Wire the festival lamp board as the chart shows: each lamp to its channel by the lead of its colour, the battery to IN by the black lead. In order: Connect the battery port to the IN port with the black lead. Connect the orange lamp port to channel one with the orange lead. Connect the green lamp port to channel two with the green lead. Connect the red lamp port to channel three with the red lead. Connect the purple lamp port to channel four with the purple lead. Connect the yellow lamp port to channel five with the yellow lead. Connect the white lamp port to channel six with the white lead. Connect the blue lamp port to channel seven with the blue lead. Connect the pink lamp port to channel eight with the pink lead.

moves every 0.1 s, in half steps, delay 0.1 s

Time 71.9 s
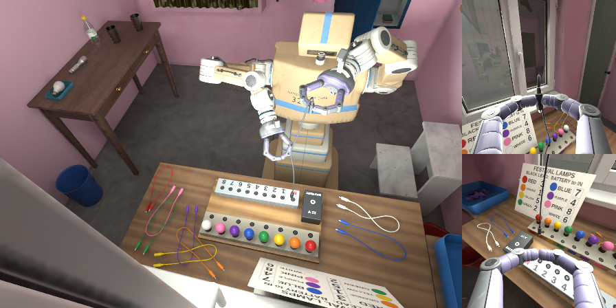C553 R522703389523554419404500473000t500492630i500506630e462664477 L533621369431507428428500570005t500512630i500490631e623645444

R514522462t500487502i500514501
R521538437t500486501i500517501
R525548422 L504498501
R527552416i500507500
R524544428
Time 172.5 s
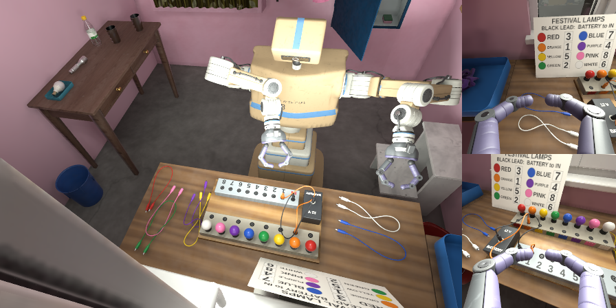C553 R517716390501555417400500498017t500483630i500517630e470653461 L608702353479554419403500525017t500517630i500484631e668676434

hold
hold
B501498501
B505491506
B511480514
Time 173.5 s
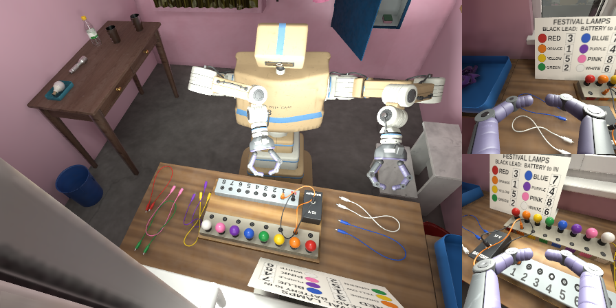C553 R505715378510555417401500488017t500483630i500517630e451653444 L599702352488554417401500514017t500517630i500484631e650676439

B534443540
B533445538
B531449535
B527455531
B521464525
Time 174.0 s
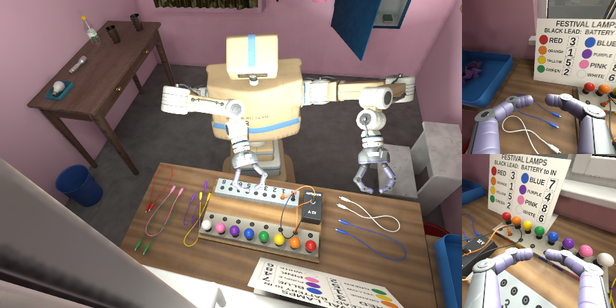C553 R493715365520555419403500476017t500483630i500517630e434653426 L590702350498554416400500502017t500517630i500484631e632676442

B514475517
B507487509
hold
hold
hold
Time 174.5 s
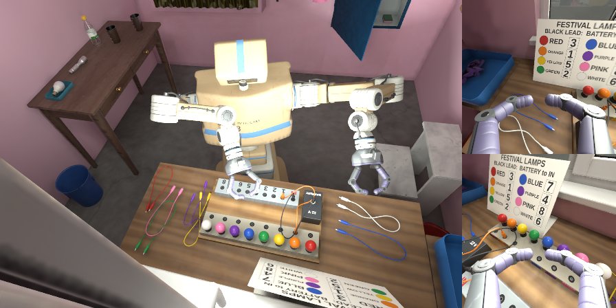C553 R490715360524554420404500472017t500483630i500517630e426653416 L587702349502554416400500498017t500517630i500484631e623676443

hold
hold
hold
hold
R485494500500506494500e494492507
R468488496498514485500e484484512
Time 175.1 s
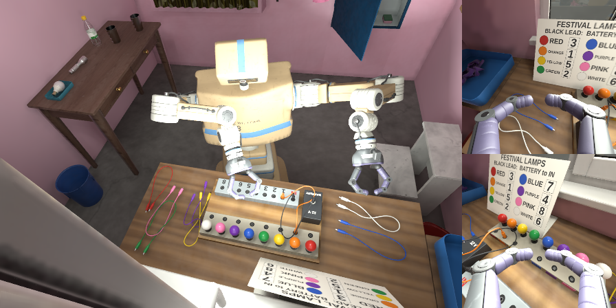C553 R490715360524555420404500472017t500483630i500517630e426653416 L587702349502554416400500498017t500517630i500484631e623676443

R442482491498524470500e468486512
R419480487499536458500e454492508
R401482482499544450500e452488516
R396488480500550446500e457490515
R396498480502552445500e461498508
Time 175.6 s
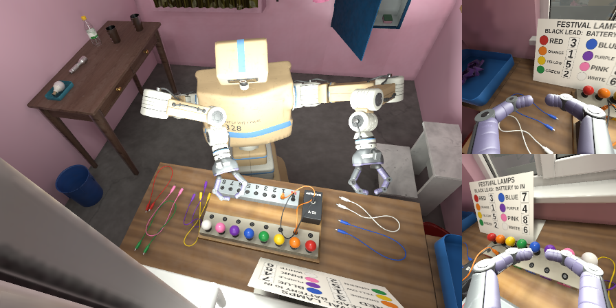C553 R474712356518547414404527495017t500483630i500517630e417649420 L587702349502554416400500498017t500517630i500484631e623676443

R397510481504552445500e471498507
R399524481506554448500e477502502
R402534480508556448500e477514492
R408544482511556451500e477526479
R410548482511558451500e475530477
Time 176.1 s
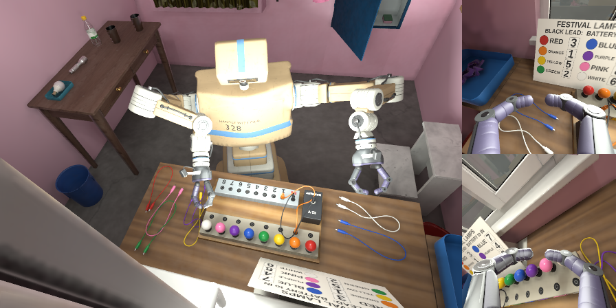C553 R448716351499547412435567536017t500483630i500517630e408649421 L587702349502554416400500498017t500517630i500484631e623676443

R413552483510560453500e476534473
R415556484510560453500e476536475
R422554483510560455500
R421552485510560455500
R425546486509560457500
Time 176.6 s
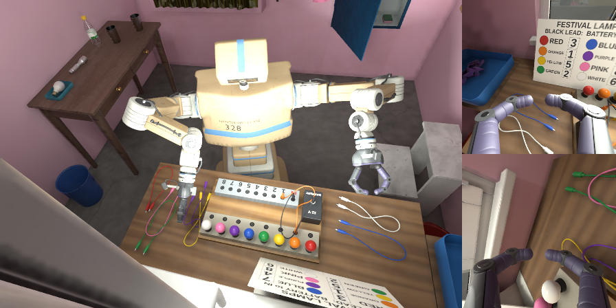C553 R425730346477560423494578563017t500483630i500517630e401657416 L587702349502554416400500498017t500517630i500484631e623676443

R429542487509560457500
R431538486509562459500
R433532486509564459500
R437522489508562461500
R437518489507564458500
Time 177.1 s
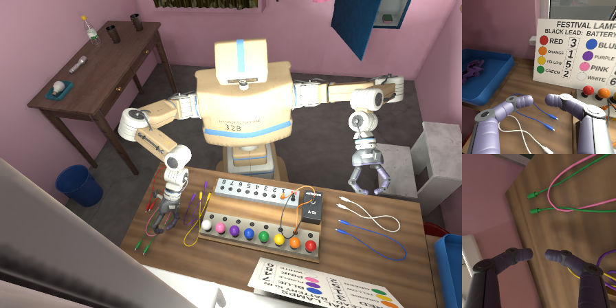C553 R407742343466576445554564555017t500483630i500517630e394666413 L587702349502554416400500498017t500517630i500484631e623676443

R439512490506564460500
R440506490505564460500e501518490
R444500491504564462500
R444494493502564461500
R444492493502566461500
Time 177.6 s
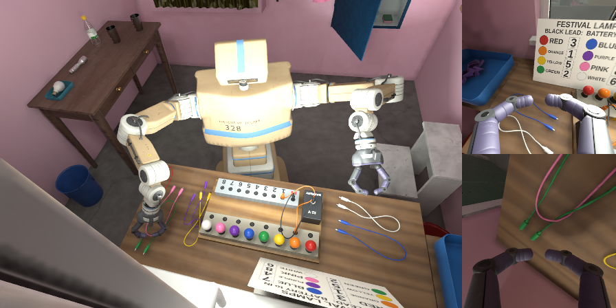C553 R391746340473591470595531508017t500483630i500517630e391673411 L587702349502554416400500498017t500517630i500484631e623676443

R446490494502564463500
R452498495502558468500
R459506497501550473500e541532470
R471516499499534481500
R483522502498520491500
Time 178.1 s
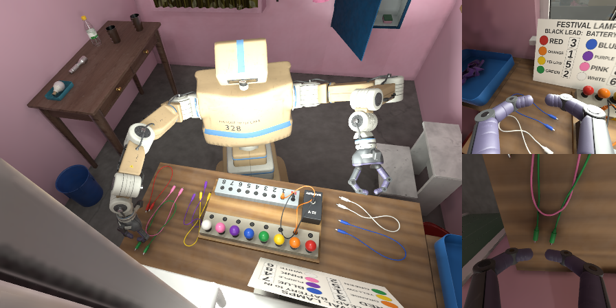C553 R379746339489598481592503460017t500483630i500517630e398679405 L587702349502554416400500498017t500517630i500484631e623676443

R491526502
R497518503
R501508504
hold
hold
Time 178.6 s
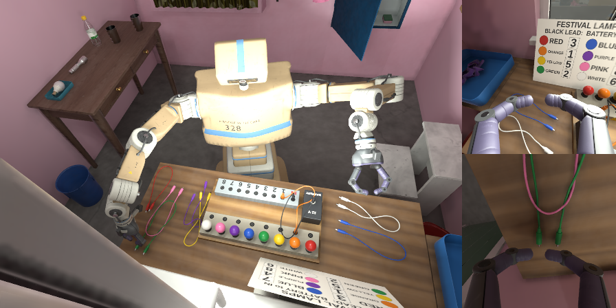C553 R377751338490598482589500455017t500483630i500517630e397682404 L587702349502554416400500498017t500517630i500484631e623676443

hold
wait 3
R502500507
hold
hold
R500498506
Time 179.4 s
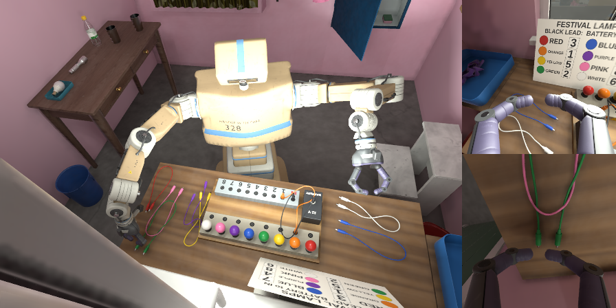C553 R378751338490598482589500455017t500483630i500517630e396682405 L587702349502554416400500498017t500517630i500484631e623676443

hold
R500500506
R500514506
R498530508499498498500
R495542509
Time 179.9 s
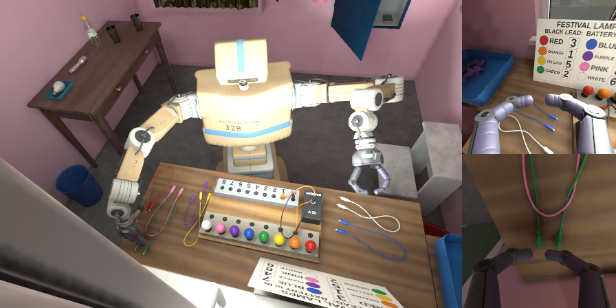C553 R378753339490598482589500455017t500483630i500517630e395682405 L587702349502554416400500498017t500517630i500484631e623676443

R491540510
R491530510
R489518510
R494512509
R494508507
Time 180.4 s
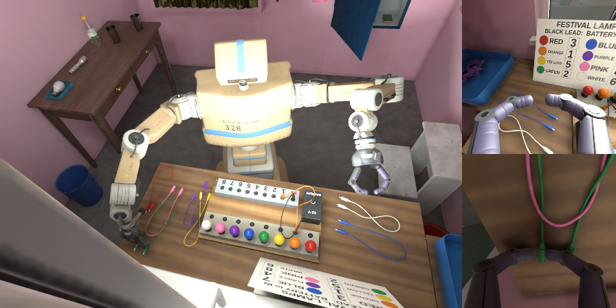C553 R375762340491598481590499455017t500483630i500517630e388686407 L587702349502554416400500498017t500517630i500484631e623676443

R498504506
hold
R501500504
hold
Rt500504501i500496501
hold
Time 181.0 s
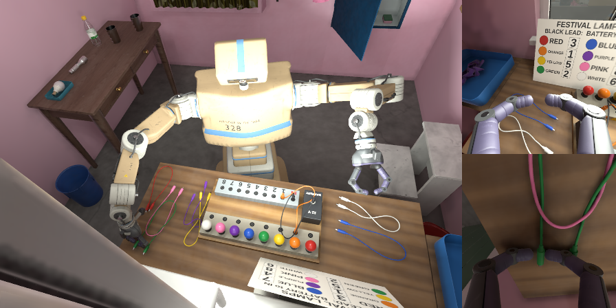C553 R375762340491598481590499455016t500483629i500516630e388687407 L587702349502554416400500498017t500517630i500484631e623676443

Ri500495500
Rt500503500i500495500
Rt500501499i500495498
Rt500508494i500485491
Rt500514489i500477482
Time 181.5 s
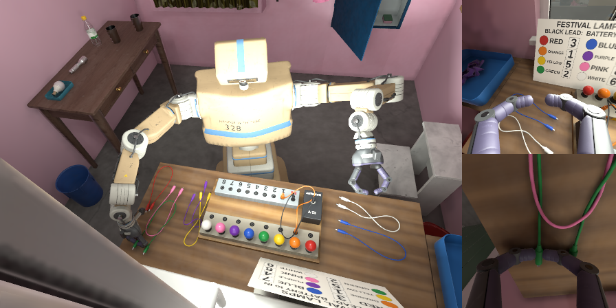C553 R375762340491598481590499455007t500488629i500511630e388687407 L587702349502554416400500498017t500517630i500484631e623676443

Rt500516488i500475480
Rt500516490i500476483
Rt500512494i500481489
Rt500508496i500486492
Rt500506497i500488494
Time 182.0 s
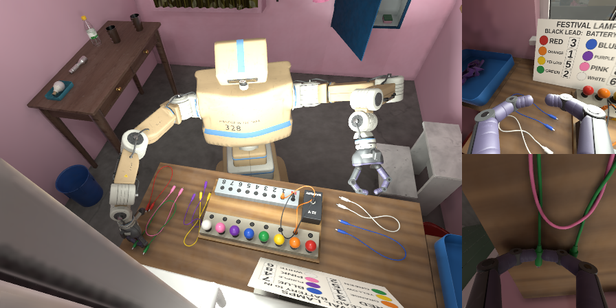C553 R375762340491598481590499455005t500489629i500510630e388687407 L587702349502554416400500498017t500517630i500484631e623676443

hold
Rt500507496
R499492504t500509495i500485491
R499482504t500511494i500482489
R501458502i500483489
